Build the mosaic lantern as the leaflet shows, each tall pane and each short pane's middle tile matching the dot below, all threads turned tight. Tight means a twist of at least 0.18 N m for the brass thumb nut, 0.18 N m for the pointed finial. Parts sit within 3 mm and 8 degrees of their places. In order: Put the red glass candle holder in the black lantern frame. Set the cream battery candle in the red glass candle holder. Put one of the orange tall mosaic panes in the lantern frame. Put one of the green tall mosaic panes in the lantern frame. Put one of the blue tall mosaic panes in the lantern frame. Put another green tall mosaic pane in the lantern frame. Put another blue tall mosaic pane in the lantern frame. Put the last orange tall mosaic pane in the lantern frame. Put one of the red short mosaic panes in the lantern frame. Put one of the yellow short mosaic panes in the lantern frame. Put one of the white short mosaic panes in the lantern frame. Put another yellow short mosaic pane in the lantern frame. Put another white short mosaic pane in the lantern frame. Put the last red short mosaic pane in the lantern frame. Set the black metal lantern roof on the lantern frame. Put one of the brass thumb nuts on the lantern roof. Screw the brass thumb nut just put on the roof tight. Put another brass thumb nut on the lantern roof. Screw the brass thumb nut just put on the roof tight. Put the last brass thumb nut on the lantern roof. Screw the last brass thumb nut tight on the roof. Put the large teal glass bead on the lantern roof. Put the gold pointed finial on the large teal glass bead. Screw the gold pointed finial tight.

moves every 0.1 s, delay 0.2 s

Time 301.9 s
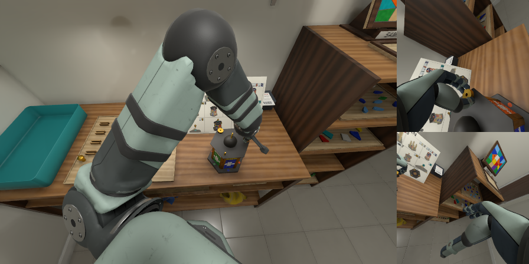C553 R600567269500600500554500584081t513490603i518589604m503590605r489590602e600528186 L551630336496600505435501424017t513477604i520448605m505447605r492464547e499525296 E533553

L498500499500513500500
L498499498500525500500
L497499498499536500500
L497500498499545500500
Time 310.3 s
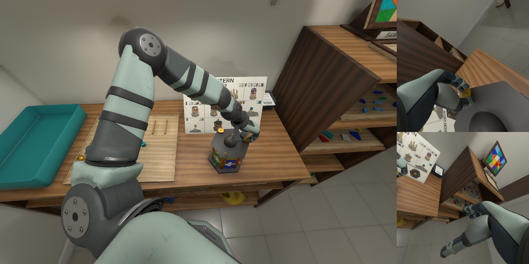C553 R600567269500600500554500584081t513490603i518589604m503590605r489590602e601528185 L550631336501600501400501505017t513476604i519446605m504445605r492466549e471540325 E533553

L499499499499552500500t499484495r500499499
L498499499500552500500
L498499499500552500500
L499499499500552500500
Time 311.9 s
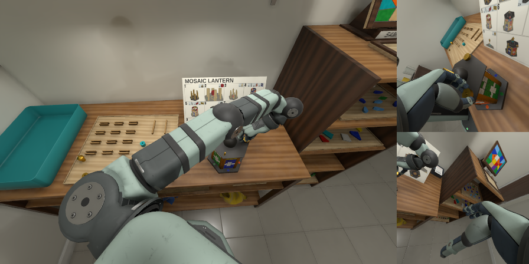C553 R599567269500600500554500584081t513490603i518589604m503590605r489590602e600528186 L550631337499600499600501498017t512476604i519447605m505445605r491464547e516571307 E533553

Lt499484495r500499500
hold
L498500499500500500500
hold
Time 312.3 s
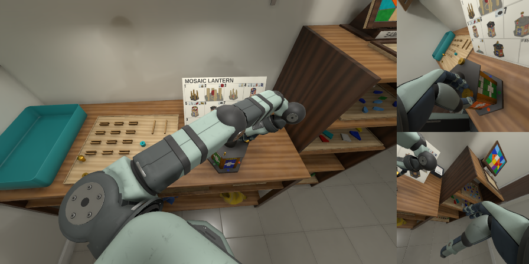C553 R599567269500600500554500584081t513490603i518589604m503590605r489590602e600527186 L550631337499600499599501488017t512476604i519447605m505445605r491464547e516571306 E533553

Lt499492498i500503499m500505498
L498499499t501500500i500501500m500501500
L498498499t500501500i500499500m500499500
L498497499
L498496499500493500500t500501500i500499500m500499500
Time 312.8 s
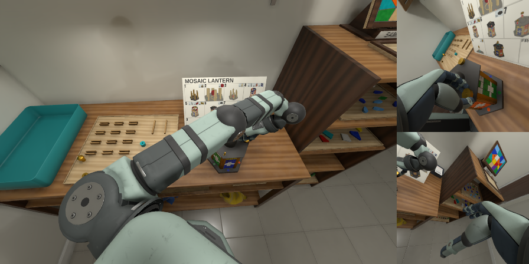C553 R599567269500600500554500584081t513490603i518589604m503590605r489590602e600528186 L550631337499600499599501488020t512477604i520446605m505444606r491463547e516571306 E533553

L497495499500481500500i500499500m500499500
L497494498500469499500t500505500i500495500m500495500
L497494498500459499500t500506500i500493500m500494499r500501504
L497496498500453500500r501503505
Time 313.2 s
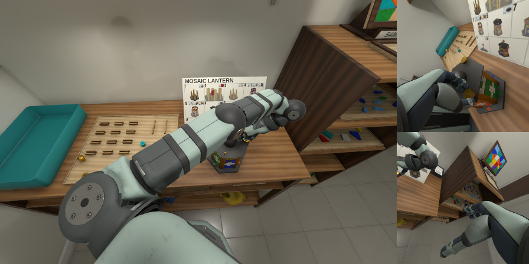C553 R599567269500600500554500584081t513490603i518589604m503590605r489590602e600528186 L550629337499600499600501508023t512479604i520444605m505443606r491463547e514569308 E533553

L496498498500451500500m501498500r501502506
L496498499500451500500r500501504
L497498499500452500500r500500503
L498499498500451500500r500500502
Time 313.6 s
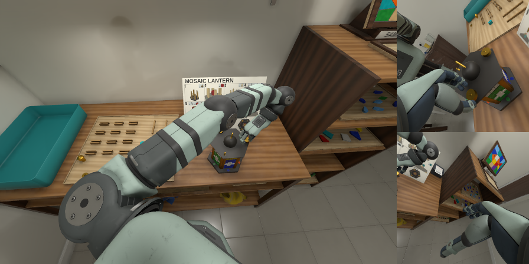C553 R599567269500600500554500584081t513490603i518589604m503590605r489590602e600528186 L550628336500600499570501572034t512484604i520438605m505437605r492466553e507566315 E533553

L498499498500451500500
L498499499500452500500
L499499499500453499500
L499499499501453499500
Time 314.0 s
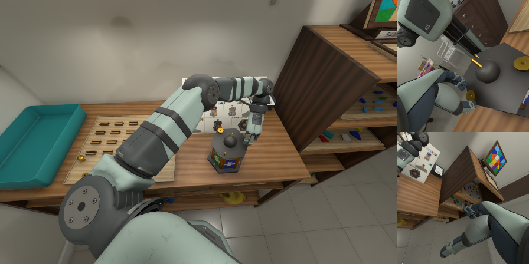C553 R599567269500600500554500584081t513490603i518589604m503590605r489590602e600528185 L549628336500600499501501600034t512484604i520438605m506437605r492466555e493555323 E533553

L499499499501451500500
L500499499500452500500
L500499499500452499500e466488505
L500499499500451499500
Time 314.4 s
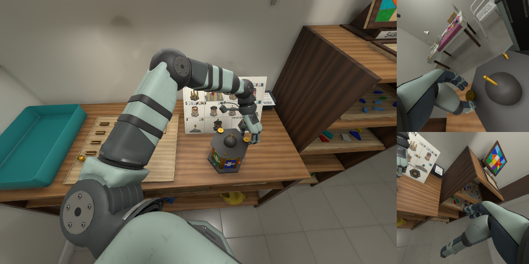C553 R600567269500600500554500584081t513490603i518589604m503590605r489590602e600528185 L550628336500600500433500574034t512484604i520438605m506437605r492466555e477544326 E533553

L500499500501451500500
L500500500501452500500
L500499499501451500500
L501499500500452500500e516489490
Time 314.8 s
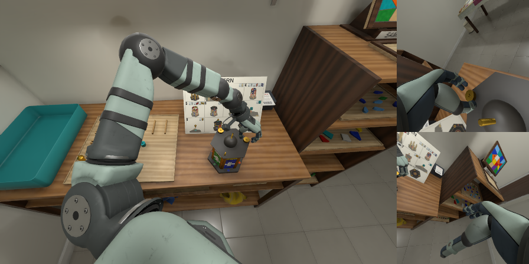C553 R600567269500600500554500584081t513490603i518589604m503590605r489590602e601528185 L550628336500600501400500508034t512484604i520438605m506437605r492466555e468539325 E533553

L501499501500452500500
L500501500501451500500
L501502500501451500500
L501502500501456500500
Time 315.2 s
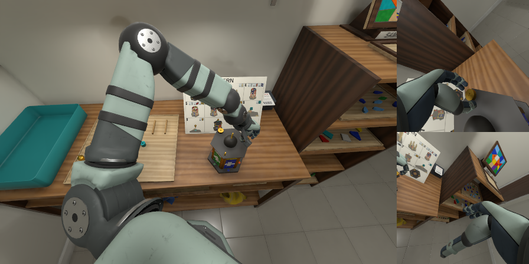C553 R600567269500600500554500584081t513490603i518589604m503590605r489590602e601528186 L550628336499600500421500438034t512484604i520438605m506437605r492466555e480534319 E533553

L500504500501462500500
L499504500500474500500
L499502500500489500500
hold
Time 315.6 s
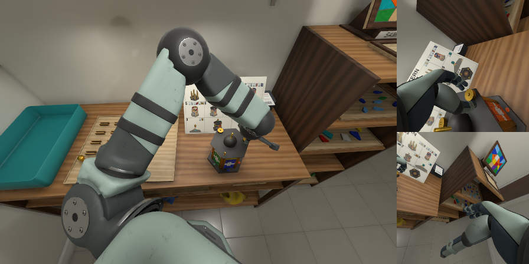C553 R600567269500600500554500584081t513490603i518589604m503590605r489590602e600528186 L550630336499600501472501404034t512484604i520438605m506437605r492466555e496535311 E533553

L498500499500500500500
hold
L499500499
hold
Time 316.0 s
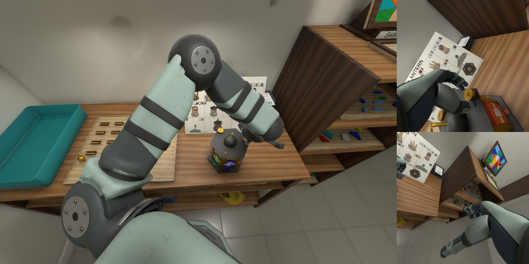C553 R599567269500600500554500584081t513490603i518589604m503590605r489590602e600528186 L551630336499600501477501403034t512484604i520438605m506437605r492466555e497536310 E533553

hold
hold
L498501500t501497500i500503500m500504500
L498502500t501493500i500506500m500508500
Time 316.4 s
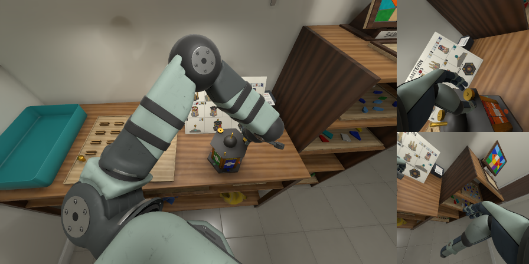C553 R600567269500600500554500584081t513490603i518589604m503590605r489590602e600528186 L551630336499600501477501403034t512484604i520438605m506437605r492466555e497536310 E533553

L499502500499501499500t500490500i500509500m500506500
L499501500499502499500t500496500i500504500m500506500
L498500500500502500500t500501500i500504500m500504500
L498500500501502500500t501495499i500501500m500503499
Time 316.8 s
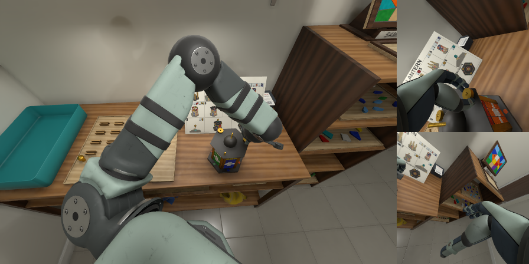C553 R600567269500600500554500584081t513490603i518589604m503590605r489590602e600528186 L551631336500600500475500403021t513478605i520445605m506444606r492466555e496536311 E533553

L498500500500503500500t501487497i499504499m499505498r500500498
L499499499500505500500e494502506
L499499500500514500500m500505498r500500498e486500510
L498500500500526500500t500488496i500506498m500507497r500500498
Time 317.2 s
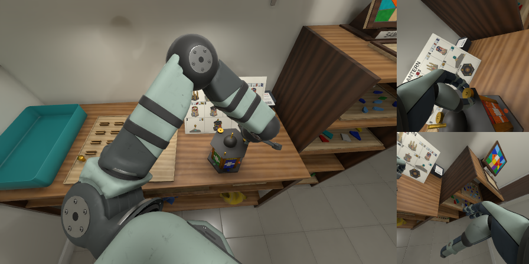C553 R600567269500600500554500584081t513490603i518589604m503590605r489590602e600528186 L550631337499600501470501405019t513477604i520445605m505445606r492466554e495536312 E533553

L498499499500538500500t500488497r500500498
L498499499499546500500m500506498r500500498
L498499499499549499500
L498499498500550499500t500486496i499507498r500500498
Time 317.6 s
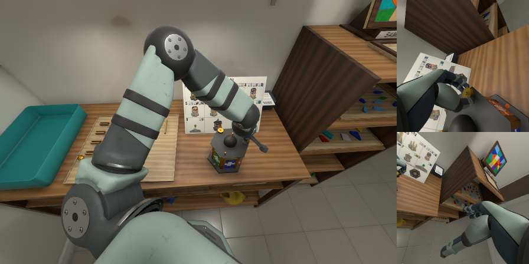C553 R600567269500600500554500584081t513490603i518589604m503590605r489590602e600528186 L550631336499600501426500433019t513477604i520445605m505446605r492466551e480535320 E533553

L498499498500551500500t500485495i498508498m500508497r500500498
L498499498500550500500t500483495i498509498m500509497r500500498
L498499498499550499500t501486496i499508498m500508497r500499498
L498499499499550500500t501485495i499509497m500509496
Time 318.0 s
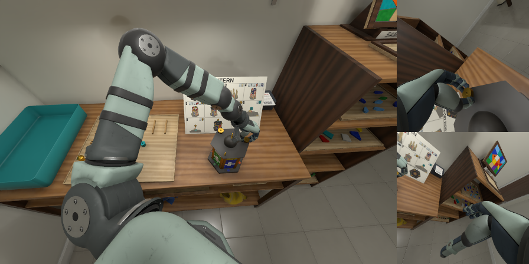C553 R600567269500600500554500584081t513490603i518589604m503590605r489590602e600528185 L550631336500600501400500503018t512476604i520445605m505445606r492466549e470540325 E533553

L498499499500551500500t502484495
L498499498500549500500r500499499
L497499499500549500500
L497499499500549500500
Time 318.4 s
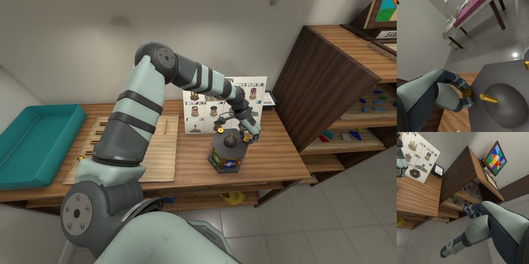C553 R599567269500600500554500584081t513490603i518589604m503590605r489590602e600528185 L550631336501600500430500572018t512476604i520446605m505446605r492465548e479546326 E533553

L497499499500550500500
L496499498500549501500t501486496i499507498m500507497
L496499498500549501500t501489497i499506499m500506498
L497499499499550501500t501487496i499506498m500507497e533530482
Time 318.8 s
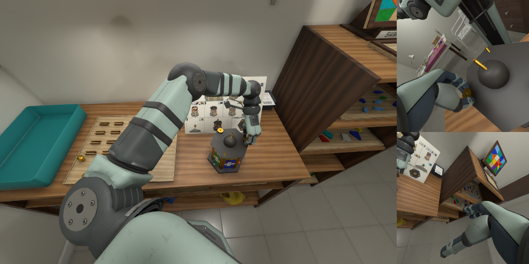C553 R599567269500600500554500584081t513490603i518589604m503590605r489590602e600528185 L550631336501600500499500600018t512477604i520446605m505446605r492464547e495557322 E533553

L497499499500549501500t502484495i499507498
L497499499500549500500t502482495i499508498m499508497
L497499500500550500500
L497500500500549500500
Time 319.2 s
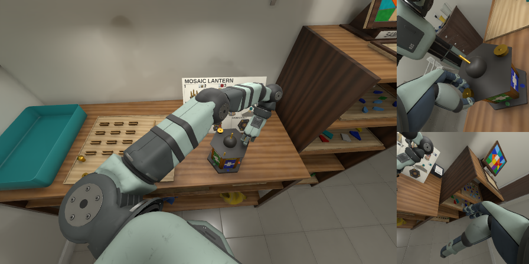C553 R599567269500600500554500584081t513490603i518589604m503590605r489590602e600528185 L550631336501600499568500573018t512477604i520446605m505446605r492464547e508568314 E533553

L498500500500548500500t501485496i499507498m500506498
L498500501501548500500t501487496i499506498
L498500501500541500500t501485496i499507498
L498500501500530500500t502483495m500507497
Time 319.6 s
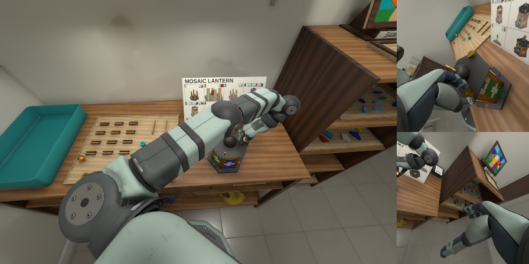C553 R599567269500600500554500584081t513490603i518589604m503590605r489590602e600528186 L550631337500600500600500505018t512477604i520446605m505446605r492464547e515569307 E533553

L498500501500517500500i499508497m500508497
hold
hold
Lt502487496i499506498m500506498
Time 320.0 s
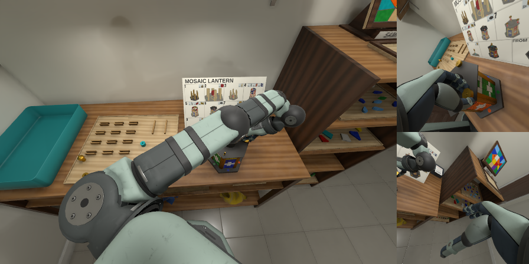C553 R599567269500600500554500584081t513490603i518589604m503590605r489590602e600528186 L550632337499600500597501476018t512477604i520447605m505446605r492464547e517570305 E533553

L498498500t501495499i500502500m500502499
Lt500501500i500499500m500499500
L498497500500497499500
L497495500500486499500i500499500m500499500
L497495499500473500500t500501500i500499500
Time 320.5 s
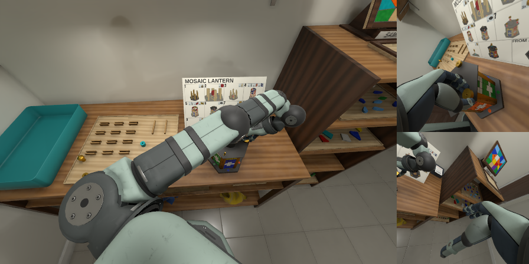C553 R599567269500600500554500584081t513490603i518589604m503590605r489590602e600528186 L550631337499600499597501477022t511479605i520445605m505444606r492464547e517569305 E533553

L497495498500461500500t500502500i500497500m500497500
L497495498500452499500t501506500i500493500m500493500r500501502
L497496498500449500500t501505500r500501504
L497498498500449500500t501503500r500501504
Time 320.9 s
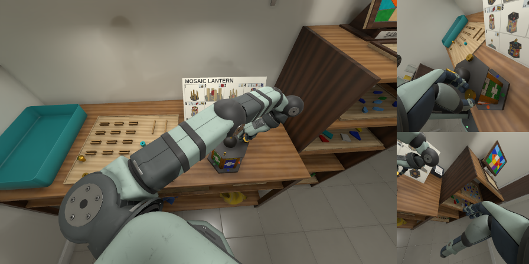C553 R599567269500600500554500584081t513490603i518589604m503590605r489590602e600528186 L550629337500600499595500533027t512481605i520442605m505441606r492464547e513567309 E533553

L497499498500448500500m501499500r500501505
L497498499500448500500r500501504
L497499499500449500500r500501503
L498499499501450500500r500500502
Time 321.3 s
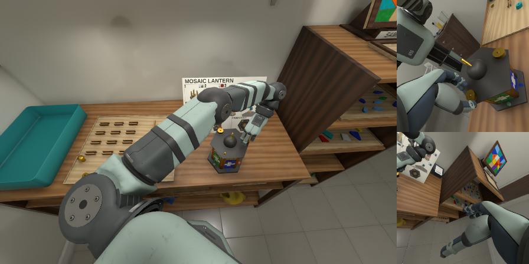C553 R599567269500600500554500584081t513490603i518589604m503590605r489590602e600528185 L549628336500600499543501591034t512484605i520438605m505437606r492466553e504562317 E533553

L499499499501449500500
L499499499500449499500
L499499499500449499500
L499499499500449499500
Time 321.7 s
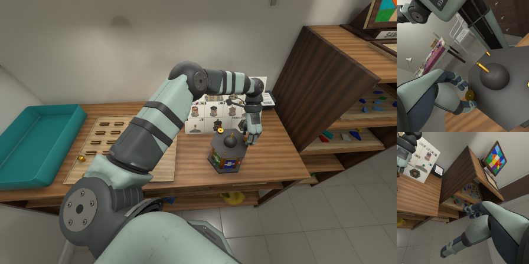C553 R599567269500600500554500584081t513490603i518589604m503590605r489590602e600528185 L549628336500600500466500594034t512485605i520438605m506437606r492466555e488551325 E533553

L500499499500449500500
L500499499500449500500
L500499499501449500500
L500500499501449500500
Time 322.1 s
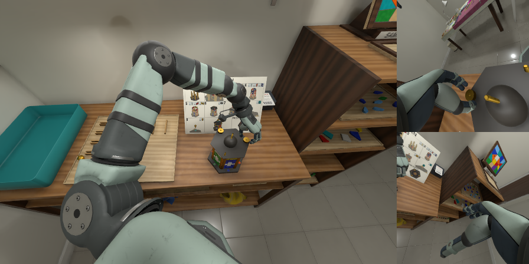C553 R600567269500600500554500584081t513490603i518589604m503590605r489590602e601528185 L550628336500600500409500542034t512485605i520438605m506437606r492466555e471543327 E533553

L500500500501449500500
L501500500501449500500e513490491
L501501500501448500500
L501502501501450499500
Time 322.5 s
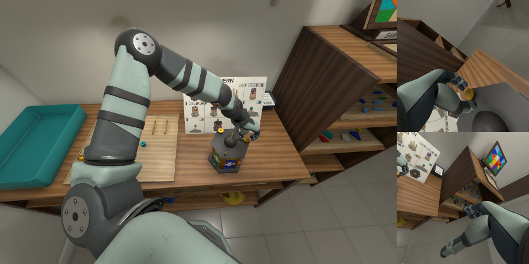C553 R600567269500600500554500584081t513490603i518589604m503590605r489590602e601528186 L550628336499600500406499465034t512485605i520438605m506437606r492466555e470537324 E533553

L501503501501458499500
L500504500501467500500
L500502499500481500500
L499501500500494500500
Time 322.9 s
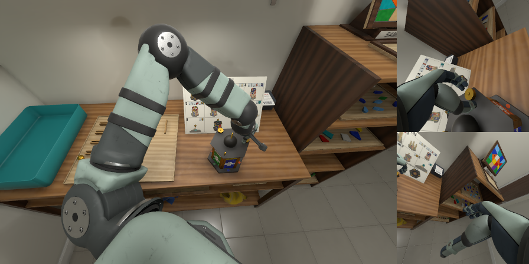C553 R600567269500600500554500584081t513490603i518589604m503590605r489590602e600528186 L550630337500600501446501416034t512485605i520438605m506437606r492466555e486535317 E533553

hold
hold
L499499499500500500500
hold
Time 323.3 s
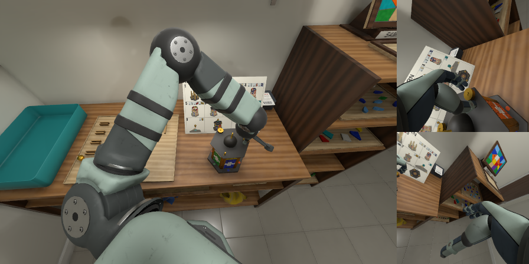C553 R600567269500600500554500584081t513490603i518589604m503590605r489590602e600527186 L550630337500600501451501413034t512485605i520438605m506437606r492466555e488535316 E533553

hold
hold
L499500500500501500500t500498500i500501500m500502500
L499501500500502500500t500494500i500505500m500506500
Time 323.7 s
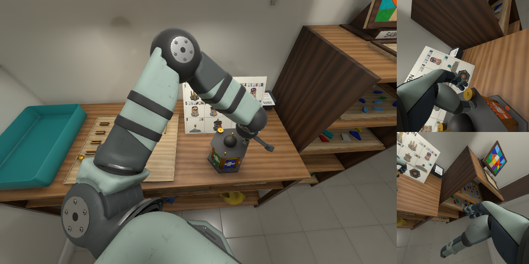C553 R600567269500600500554500584081t513490603i518589604m503590605r489590602e600528186 L550630336500600501451500413034t512485605i520438605m506437606r492466555e488535316 E533553

L499502499500503500500t500491500i500508500
Lt500495500i500504500m500506500
L498501500500502500500t500495500i500505500m500506500
L498500500500502500500t500498499i500501500m500502499
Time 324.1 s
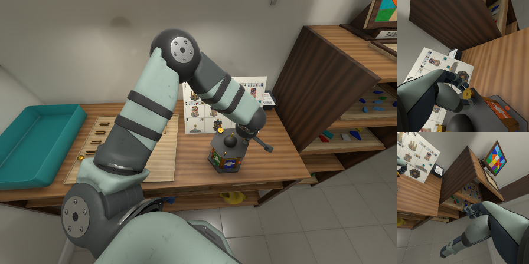C553 R600567269500600500554500584081t513490603i518589604m503590605r489590602e600528186 L551631336499600501448500415022t513478605i520444605m506443606r492466555e488536316 E533553

L498500499500503500500t501491497i500503499m499504498r500500499
L498500499500505500500t501485495i499506498m499507496r500500497
L498500500500514500500t501484495i499507498m500508497
L498499500500526500500t501487496i499506498r500500498
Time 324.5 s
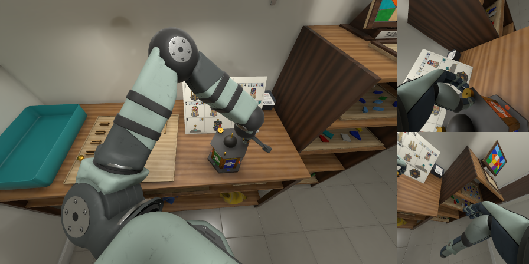C553 R600567269500600500554500584081t513490603i518589604m503590605r489590602e600528186 L550631336499600501443500418018t513476604i520446605m505444605r492466554e486536317 E533553

L498499500499538499500t500489497i499504499m500506498r500500498
L498500499499546499500t500488497i499505499m500507498r500500498e462513521
L498499499500550499500t499486496i499506498m500508497r500500498
L498499499500551500500t499485496r500500498
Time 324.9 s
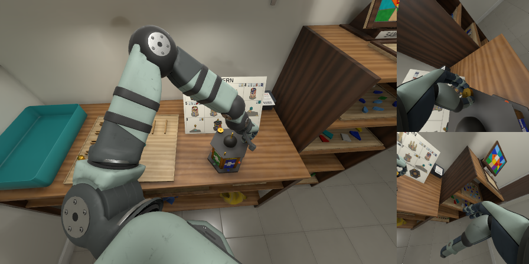C553 R600567269500600500554500584081t513490603i518589604m503590605r489590602e600528186 L550631336500600501409500458018t514475604i519446605m505444605r492466551e473538324 E533553

L499499499500551500500i499507498r500500498
L499499499499550500500r500499498
L499499500500550499500
L499499500500550499500
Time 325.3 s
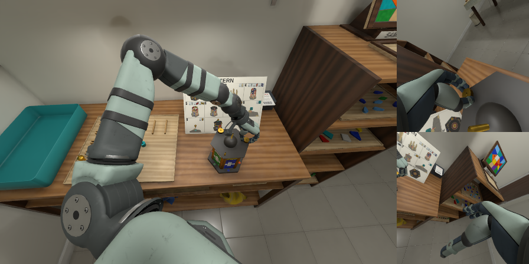C553 R600567269500600500554500584081t513490603i518589604m503590605r489590602e600528185 L550631336500600500406500533017t513475604i519446605m506445605r492466549e471543327 E533553

L499499499500550500500t499485495r500499499
L499500499500550500500
L498499499500550500500
L498499499500550500500
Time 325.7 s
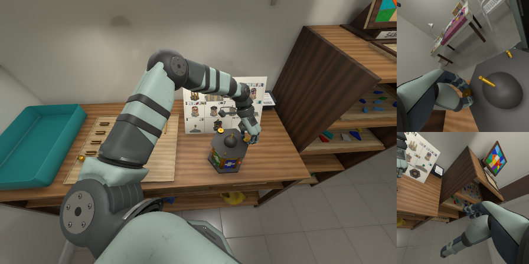C553 R600567269500600500554500584081t513490603i518589604m503590605r489590602e600528185 L550631336501600500455501589017t513475604i519446605m506445605r492464547e485551325 E533553

L499499499500550501500t499488496i500505498m499508497
L499499498500550501500t499486495i500506498
L498499498500550500500t499485495e534528479
L499499498500549500500m500508497
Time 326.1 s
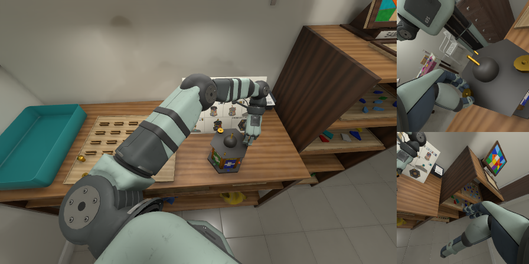C553 R599567269500600500554500584081t513490603i518589604m503590605r489590602e600528185 L550631336501600499531500595017t513476604i520447604m505445605r492464547e502563319 E533553

L499500498500549500500
L499500498500550500500
L499500499501549500500
L499500499501549500500
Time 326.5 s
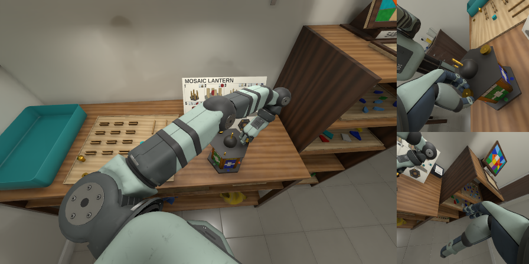C553 R599567269500600500554500584081t513490603i518589604m503590605r489590602e600528185 L550631337500600499588500548017t513476604i520447604m505445605r492464547e512570311 E533553

L499500499500541500500
L498500500500531500500
L498500500500517500500
Lt499488496i499504499m500507497
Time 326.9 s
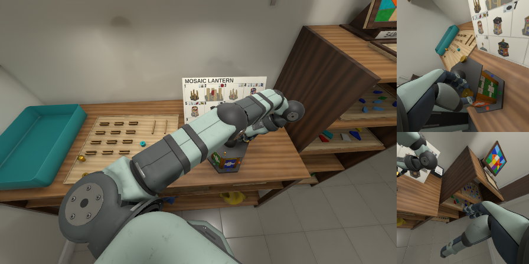C553 R599567269500600500554500584081t513490603i518589604m503590605r489590602e600528186 L550631337500600500599500487017t512475604i520447604m505445605r492464547e517569305 E533553

Lt499490498i499502500m500506498
L498500499500500500500
Lt500490497i499503499
Lt500492497m500505498
L497499500t500497499i500501499m500502499
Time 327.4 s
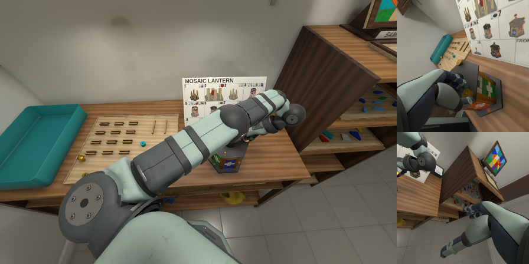C553 R599567269500600500554500584081t513490603i518589604m503590605r489590602e600527186 L550631337499600500598501482018t512476604i520447605m505444605r492464547e517569305 E533553

Lt500501500i500499500m500499500
L498498499
L498497499500498500500t500501500i500499500m500499500
L498495499500487500500i500499500m500499500
L497494499500473499500t500503500i500497500m500497500
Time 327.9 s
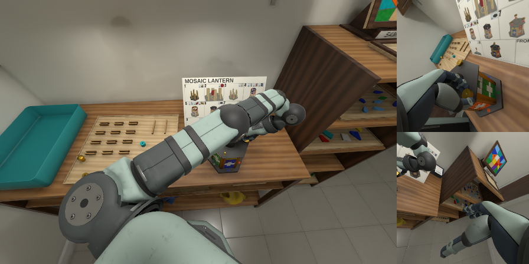C553 R599567269500600500554500584081t513490603i518589604m503590605r489590602e600527186 L550631337499600500598501482021t512478604i520446605m505443605r492464547e517568305 E533553

L497495498500460499500t500506500i500493501m500494500r500501502
L497495498500451500500m500495500r500501504
L497496498500448500500m500498500r500502505
L496498499500448500500i500498500r500501505
